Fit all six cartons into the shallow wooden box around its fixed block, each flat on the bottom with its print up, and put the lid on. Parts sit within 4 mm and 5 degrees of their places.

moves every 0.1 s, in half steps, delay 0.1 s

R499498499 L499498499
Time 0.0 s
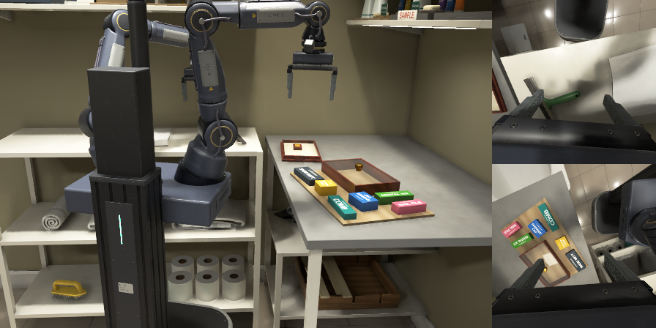C519 R550555561500600500402500521110e471499557 L456579677500600500402500521110e394506631

B500499498
B500498493
B501496485
B502494477
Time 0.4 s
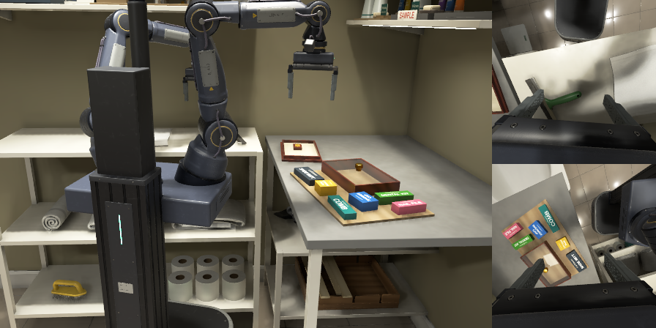C519 R550555560500600500402500521110e472499556 L457579677500600500402500522110e395507632

R499500499 L499500499 B502492470
B502491464
B502489457
B502487450
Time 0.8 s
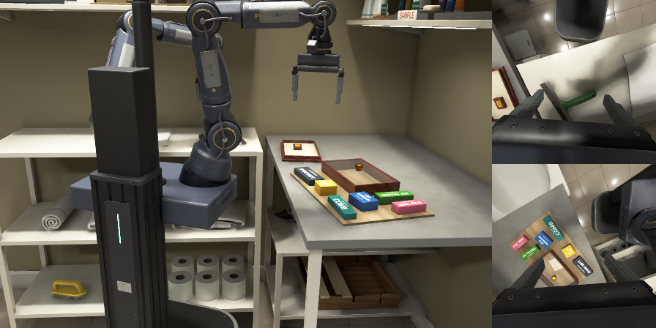C519 R552555547500600500405500532110e474499553 L472579673500600500405500532110e404506634

B503485445
B503484440
B503483436
B503481430
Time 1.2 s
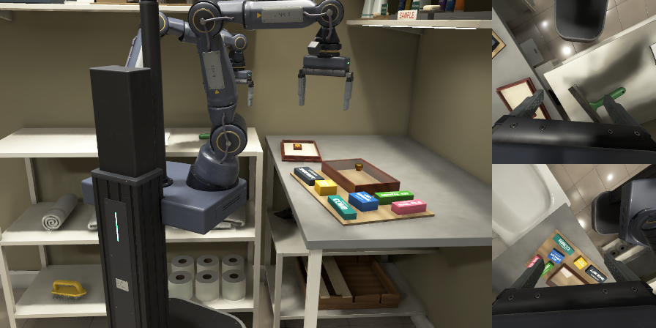C519 R553555526500600500412500547110e477499545 L497579664500600500412500548110e422506637

B503480425
B503479423
B504479421
B504478417
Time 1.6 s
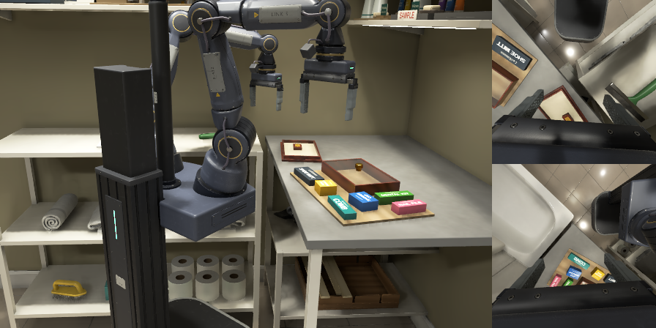C519 R549555498500600500425500566110e479499534 L525579645500600500425500566110e445507636

B503478416
B503478418
B504478418
B504478418
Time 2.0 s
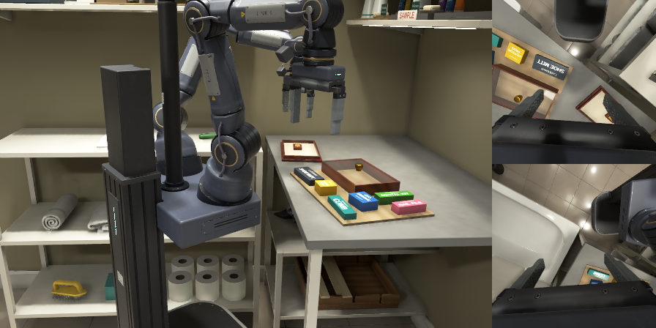C519 R538555471500600500442500581110e478499521 L548579620500600500442500581110e471506628

B503478420
B503479422
B503480424
B503481428
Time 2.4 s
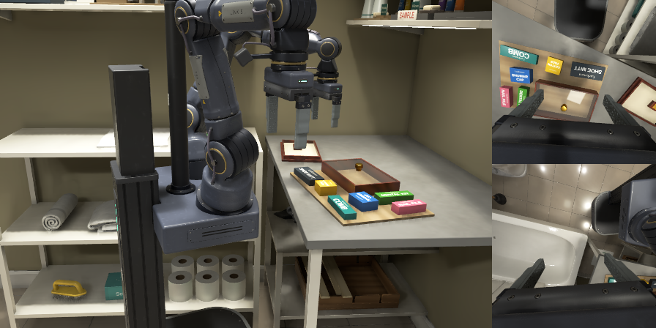C519 R518555444500600500466500594110e474499509 L568579584500600500466500594110e494506615

B503482433
B503483437
B503484442
B503486448
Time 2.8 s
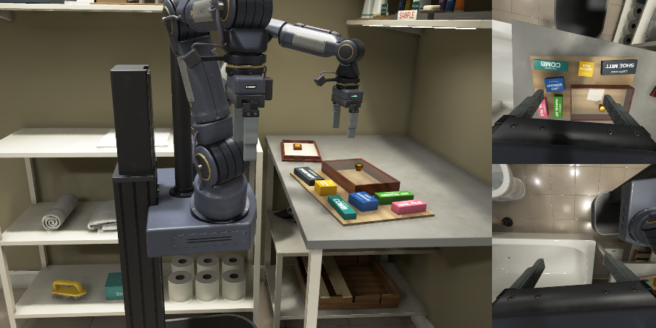C519 R499555427500600500486500599110e468499500 L576579555500600500486500599110e510507600

B502488454
B502490461
B502492468
B501494475
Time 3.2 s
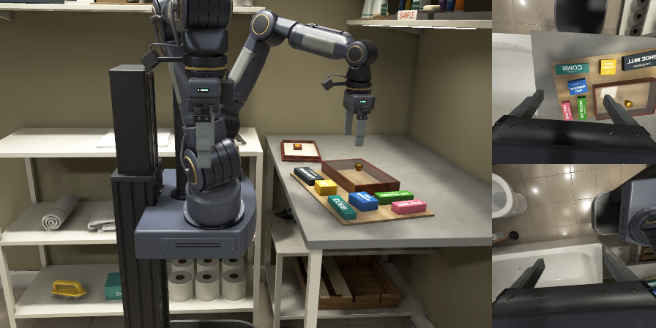C519 R484555419500600500499500600110e463499495 L577579535500600500499500600110e519506587

B501495482
B501497490
hold
hold
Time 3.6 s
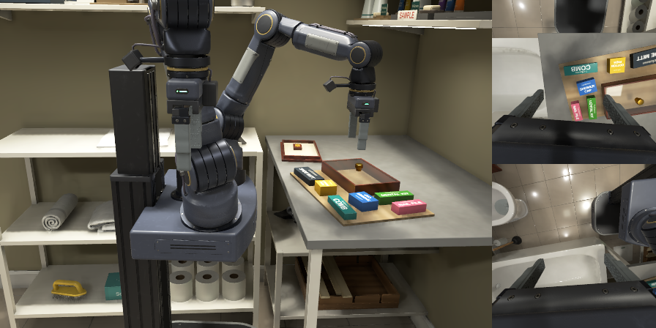C519 R479555416500600500504500600110e461499493 L578579528500600500504500600110e522506582

hold
hold
hold
L495514517500498500460
L490532537500496500460
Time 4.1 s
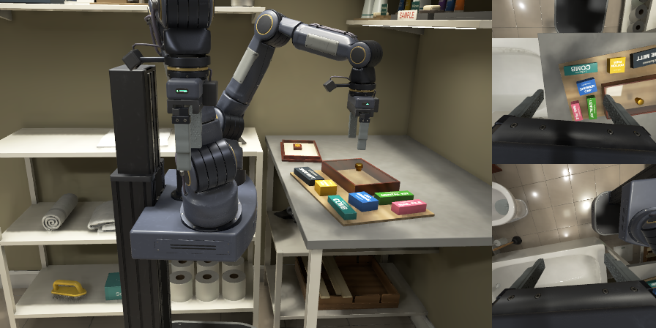C519 R479555417500600500504500600110e461499493 L578579529500600500504500600110e522506582

L484550556500492500460
L480564569500490500500
L480570574500490500466
L480572574500490500500
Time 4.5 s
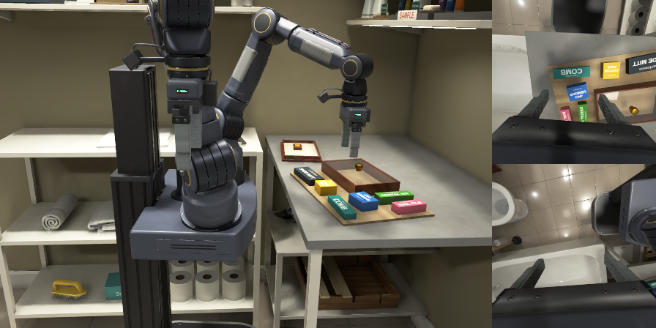C519 R479555417500600500504500600110e461499493 L575590539500600500498500600084e520505588

L480570574500488500500
L479572579500488500500
L480568574499490499500
L480564569500490500500
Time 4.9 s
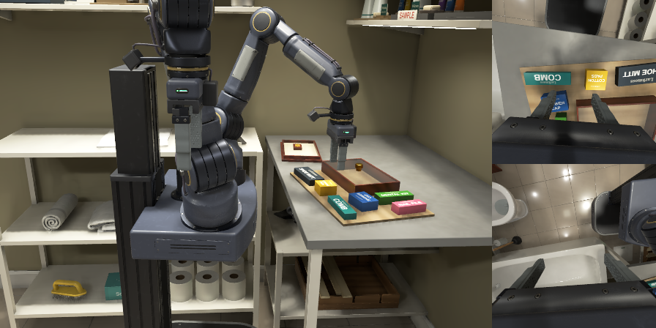C519 R479555417500600500504500600110e461499493 L571606556500600500490500599065e518505595

L485548554500492500500
L489534539500496500500
L492518523
L498504509501498499500
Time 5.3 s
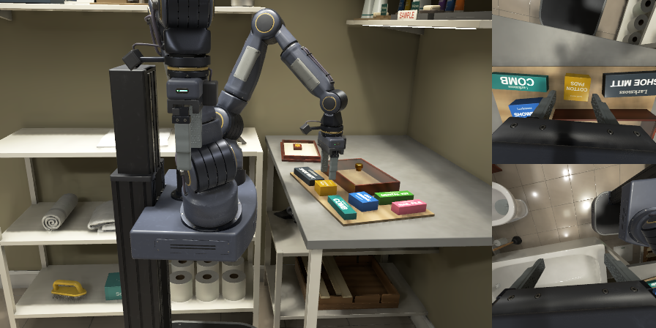C519 R479555417500600500504500600110e461499493 L568618568500600500484500599065e519506598

hold
L499498499500500500500
L499502499
L497514497
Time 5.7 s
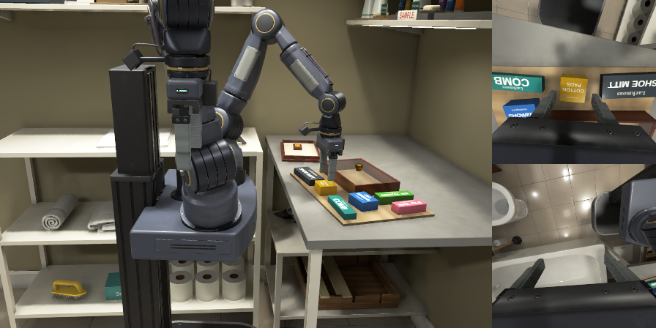C519 R479555417500600500504500600110e461499493 L568618569500600500484500599065e519505598

L496528499500502500500
L496530499
L499526499
L500520500
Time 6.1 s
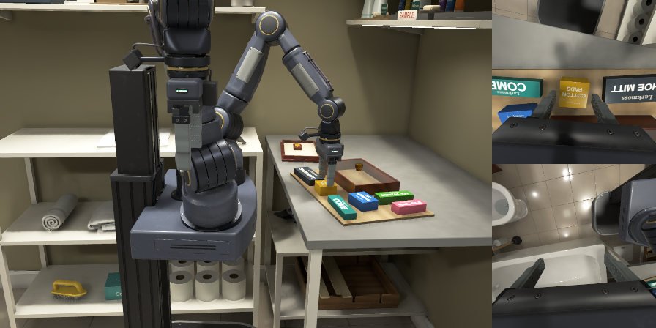C519 R479555417500600500504500600110e461499493 L567623568500600500485500599065e522507597

L499516501
L499508501
hold
hold
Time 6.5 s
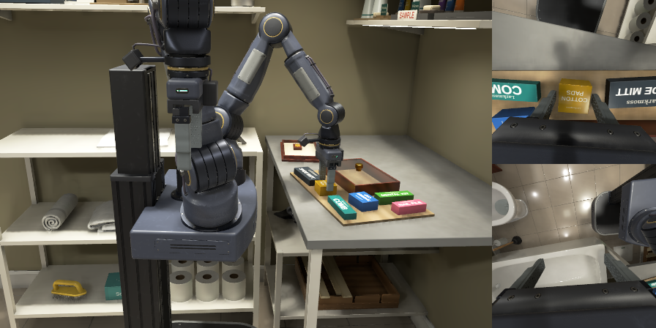C519 R479555417500600500504500600110e461499493 L567627568500600500485500599065e525508595

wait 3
L497498500
hold
hold
L499498501
hold
L499500501500500500487
L499500501
hold
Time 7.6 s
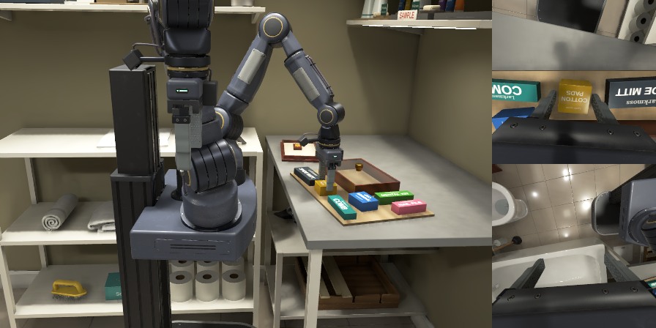C519 R479555417500600500504500600110e461499493 L567627568500600500485500599065e525508595

hold
L499494501
L499476504
L498456514
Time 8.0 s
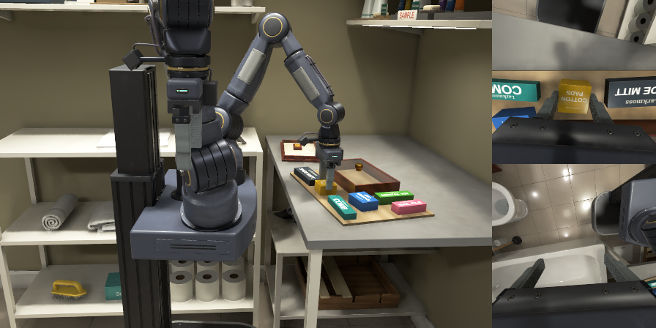C519 R479555417500600500504500600110e461499493 L567626568500600500484500599054e524508596

L499446543500502500500
L500450574500504500500
L502462598500504500500
L501478608500506500500
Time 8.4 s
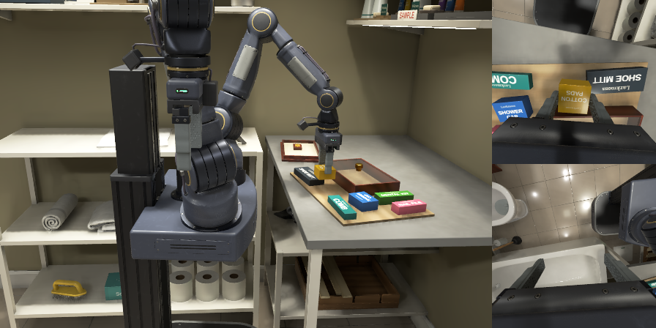C519 R479555417500600500504500600110e461499493 L567616577500600500486500599054e516505603

L501488610500506500500
L500494609500506500500
L500496609501506501500
L501498608501506501500
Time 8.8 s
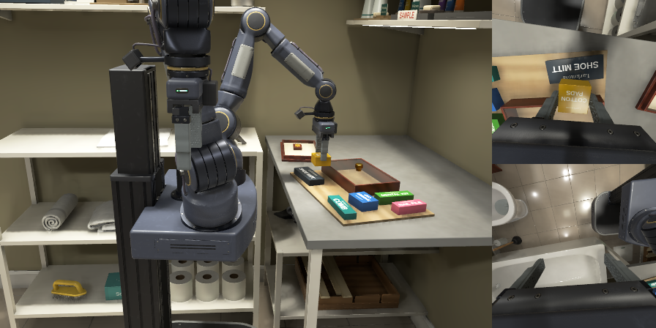C519 R479555417500600500504500600110e461499493 L568613604500600499491501600054e509504612

L503498612501504499500
L501498610501504499500
L501496608500506500500
L501498610500506500500
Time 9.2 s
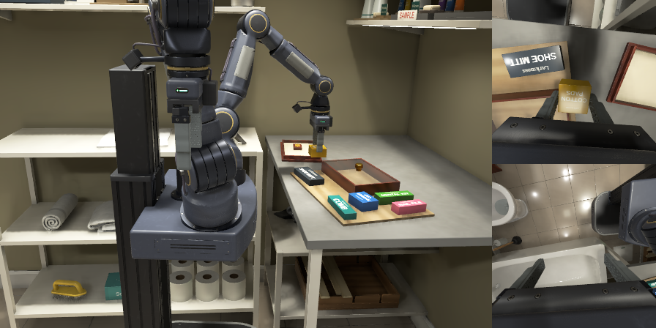C519 R479555417500600500504500600110e461499493 L569612628500600500495500600054e508506617

L501498610501506499500
L500498609503506500500
L500498609501506501500
L503498606500506500500
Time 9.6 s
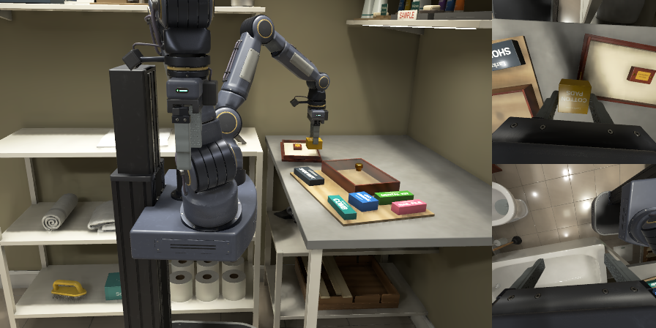C519 R479555417500600500504500600110e461499493 L569612652500600500499500600054e511509622

L503500609501506499500
L501504608501506499500
L500512603500506500500
L501518593
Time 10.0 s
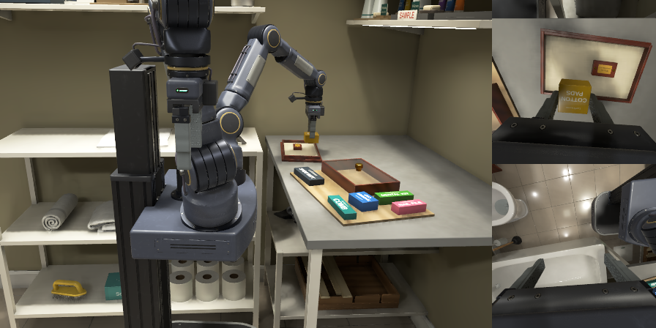C519 R479555417500600500504500600110e461499493 L570613676500600499504501600054e517516630

L501522569501504499500
L500522547
L498514523
hold
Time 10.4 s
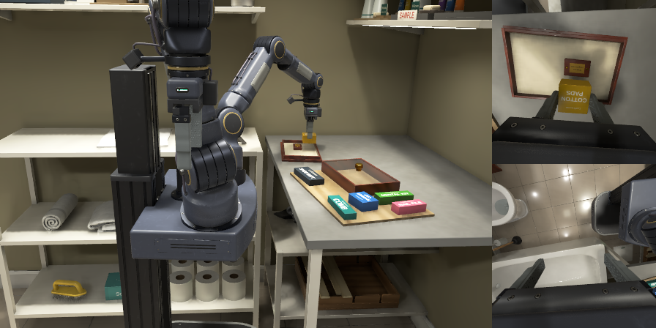C519 R479555417500600500504500600110e461499493 L571618690500600499506501600054e522525637

hold
hold
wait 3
L500498497
hold
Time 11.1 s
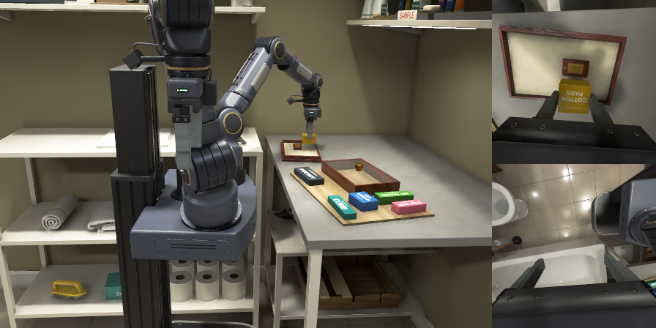C519 R479555417500600500504500600110e461499493 L571618690500600500506500600054e523525638

hold
hold
L499508499
L499518499501500501500
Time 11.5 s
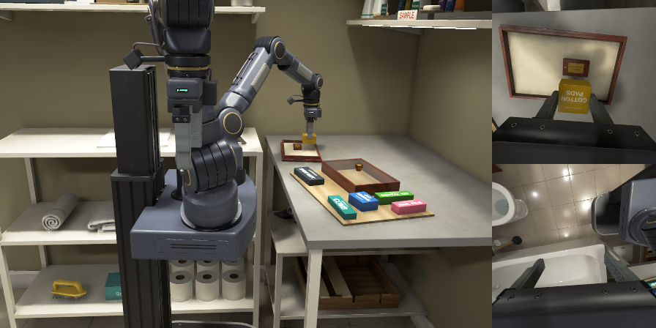C519 R479555417500600500504500600110e461499493 L571618689500600500506500600054e523525638

L499524499
L499524499
L499522499
L499516499
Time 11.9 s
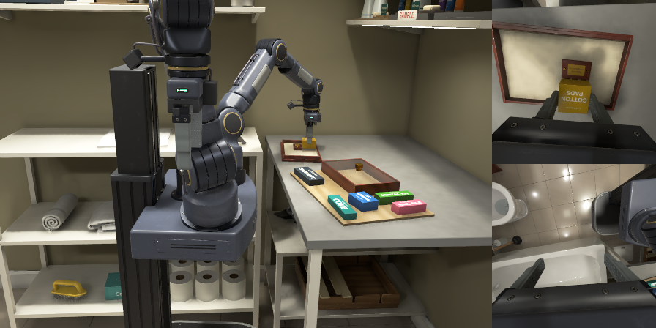C519 R479555417500600500504500600110e461499493 L571624689499600500506500600054e524527639

L499506499
hold
hold
L499498499500500500507
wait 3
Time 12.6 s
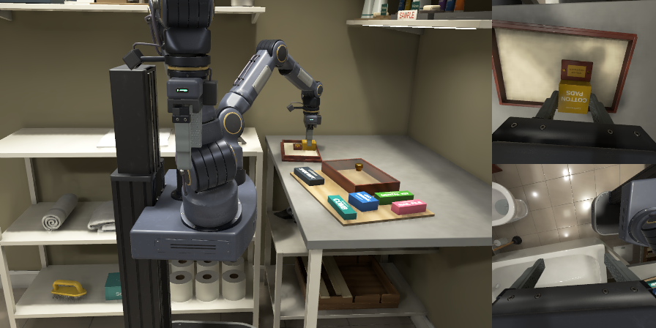C519 R479555417500600500504500600110e461499493 L571626689499600500506500600054e525528639

hold
hold
L500486500
L500464497
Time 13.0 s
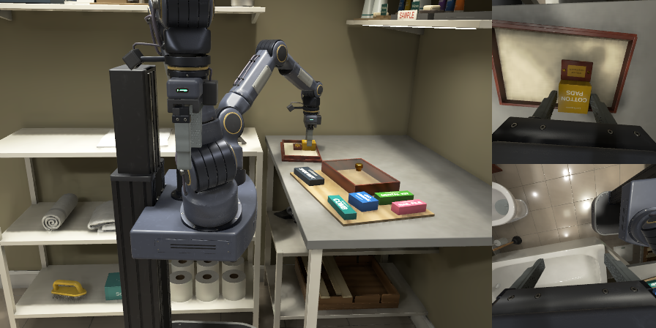C519 R479555417500600500504500600110e461499493 L571626689499600500506500600061e525528639

L506452476
L519458438500496500500
L530470408500494500500
L533480397
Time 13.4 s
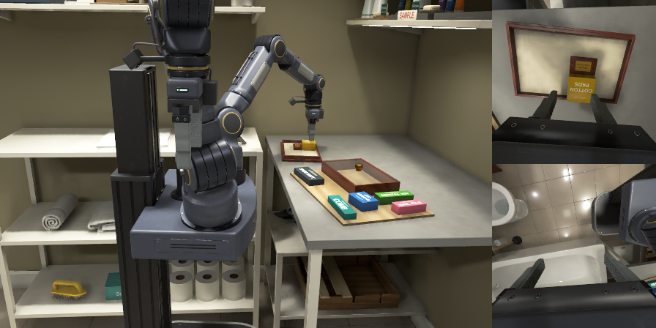C519 R479555417500600500504500600110e461499493 L573618683500600500505500600061e523523635

L534486393500496500500
L533490397500494500500
L534490398500494500500
L536490394499494499500
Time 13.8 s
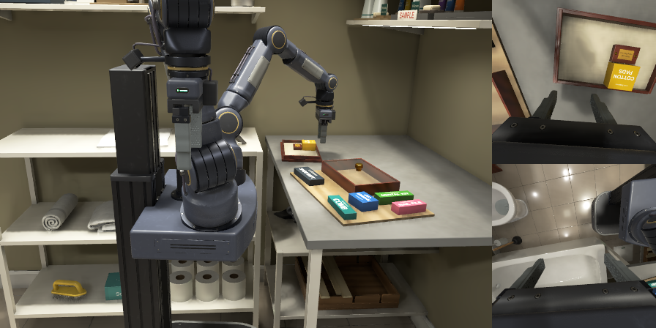C519 R479555417500600500504500600110e461499493 L580614661500600501501499600061e522516626

L534490395499494499500
L534490395500494500500
L534490395499494501500
L534490395
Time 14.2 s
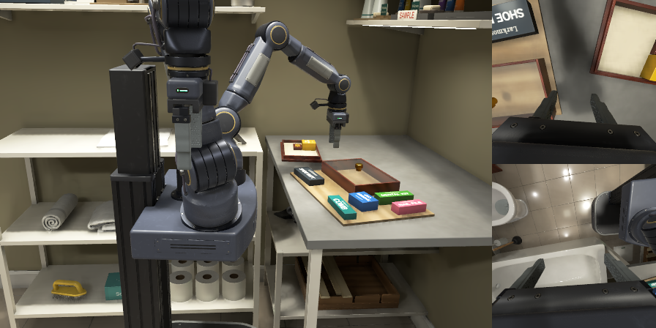C519 R479555417500600500504500600110e461499493 L588612637500600501496499600061e524513618

L533490397499496499500
L533490397499494499500
L534490395500494500500
L534490395500494500500
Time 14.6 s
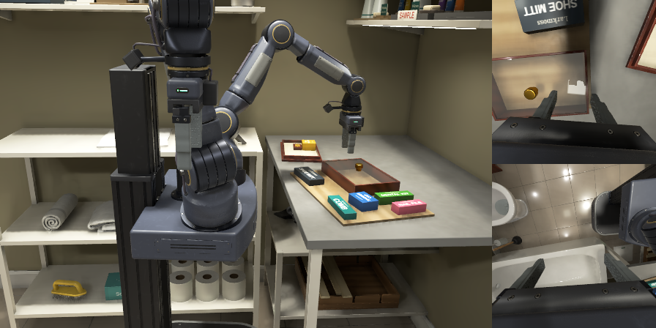C519 R479555417500600500504500600110e461499493 L595611617500600500493500600061e528513610

L533490397500494500500
L536490394499494499500
L536490394499494499500
L534492395500496500500
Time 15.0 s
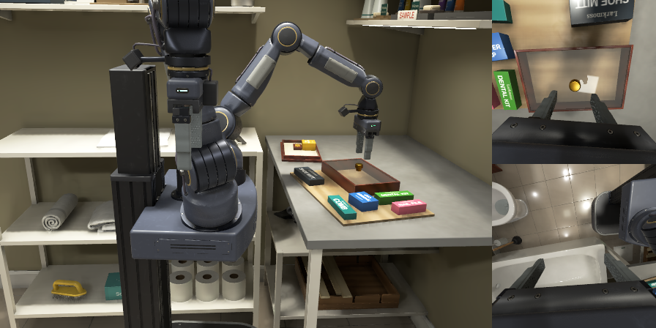C519 R479555417500600500504500600110e461499493 L603609591500600500488500599061e534515599

L534498395500496500500
L534504395499494499500
L530516403499494499500
L528530411500496500500
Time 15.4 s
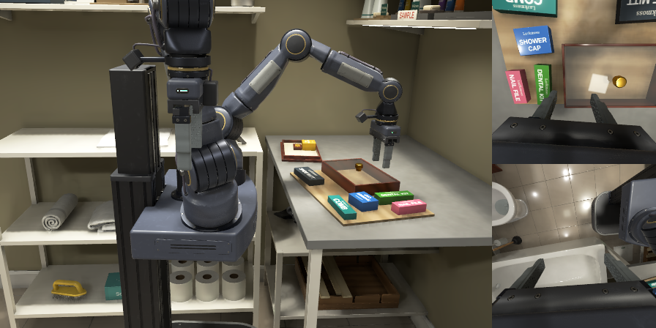C519 R479555417500600500504500600110e461499493 L611608568500600500484500599061e541520587

L523540431500496500500
L517540453
L508530477
L500514492
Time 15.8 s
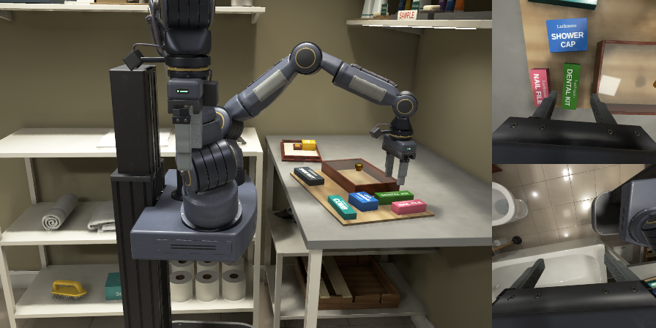C519 R479555417500600500504500600110e461499493 L616615553499600501481499598061e548528577

hold
hold
hold
hold
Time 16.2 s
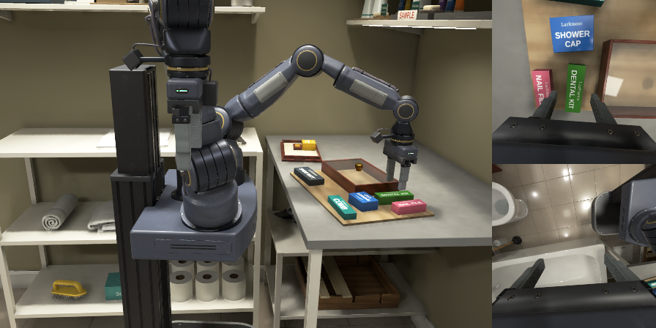C519 R479555417500600500504500600110e461499493 L617618551500600500481500598061e549529576

hold
L497498506
hold
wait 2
L500510500
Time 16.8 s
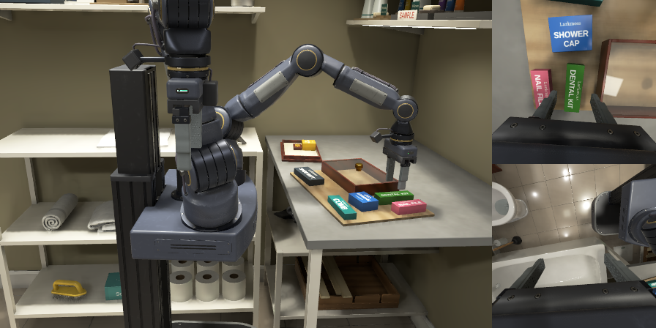C519 R479555417500600500504500600110e461499493 L616618551500600500481500598061e549529576

L500522500499500499500
L499526501
L499524501
L499522501
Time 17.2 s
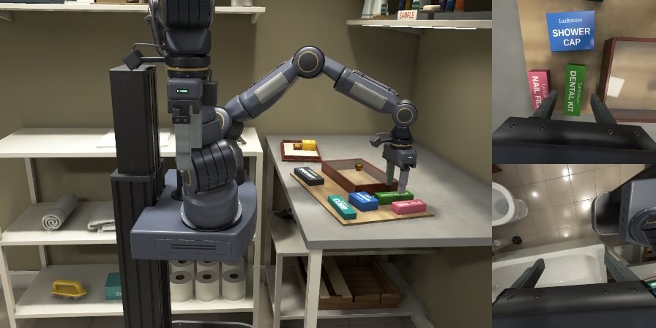C519 R479555417500600500504500600110e461499493 L617622551500600500481500598061e550530576

L499522501
L499520501
L497514500
L497506500
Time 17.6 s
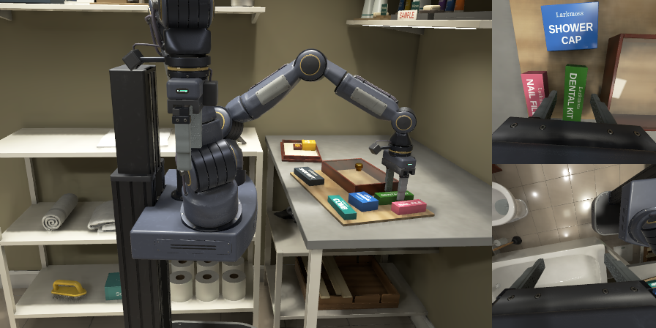C519 R479555417500600500504500600110e461499493 L617627551500600500481500598061e551533576

hold
hold
L499498501500500500472
hold
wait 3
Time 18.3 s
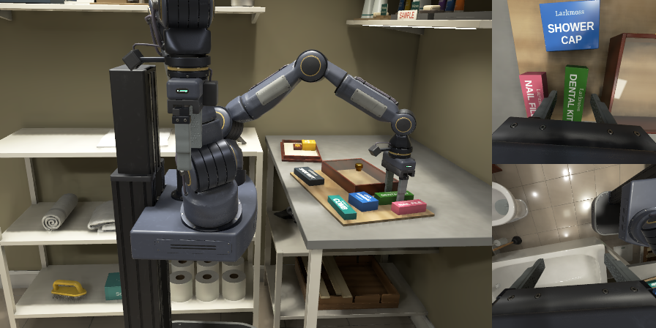C519 R479555417500600500504500600110e461499493 L617628551500600500481500598061e552533575

hold
hold
hold
L499496501
L499476501
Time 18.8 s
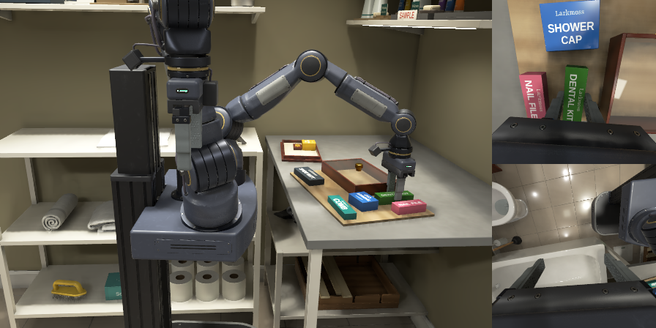C519 R479555417500600500504500600110e461499493 L617628551500600500481500598035e552533575

L497452503500498500500
L492428514500494500500
L486418533500490500500
L474436563500480500500
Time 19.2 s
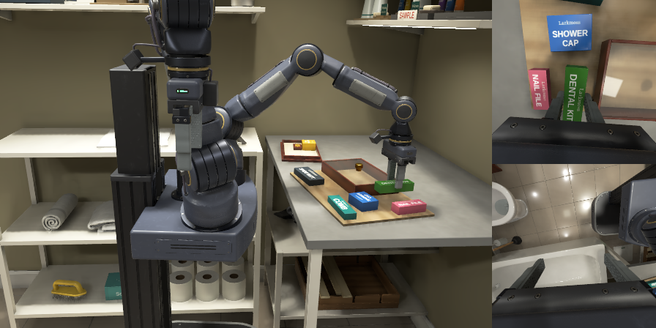C519 R479555417500600500504500600110e461499493 L616616553500600500478500598035e548529577

L465462588500472500500
L461478601500468500500
L459488603500468500500
L459498601500468500500
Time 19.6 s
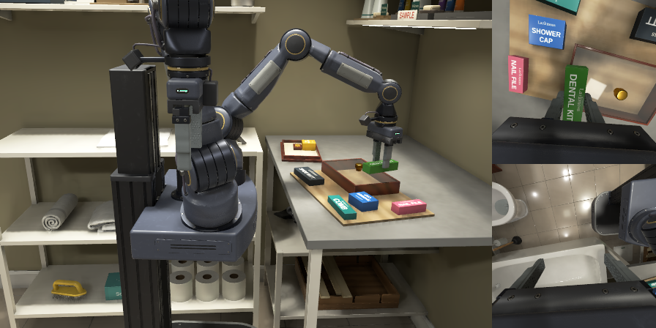C519 R479555417500600500504500600110e461499493 L609609572500600500458501591035e540519586

L457500602501468501500
L457500602501468501500
L459500601500468500500
L459500603500466500500
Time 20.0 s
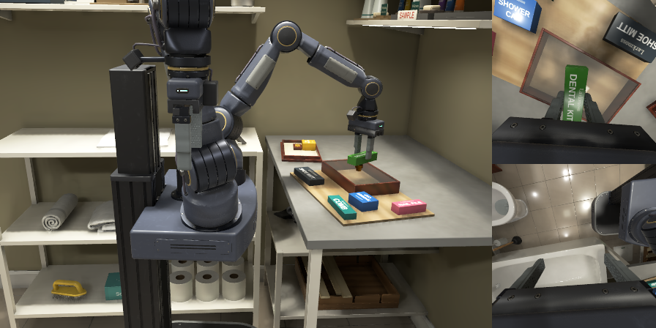C519 R479555417500600500504500600110e461499493 L600609594500600500437500578035e532513596

L460500599500468500500
L460500599500468500500
L459500601501468501500
L458500598501468501500
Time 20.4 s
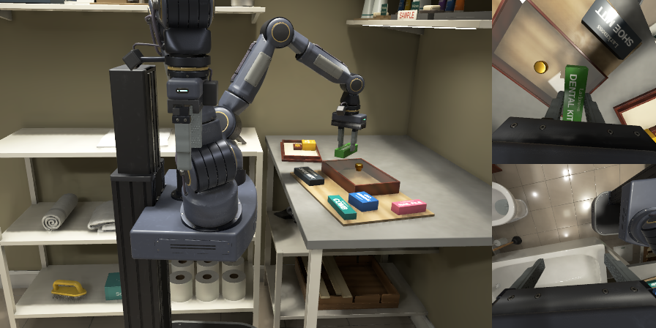C519 R479555417500600500504500600110e461499493 L592609617500600500420500560035e526510605

L459502601500468500500
L460502599500468500500
L460502599500468500500
L459504601501468499500
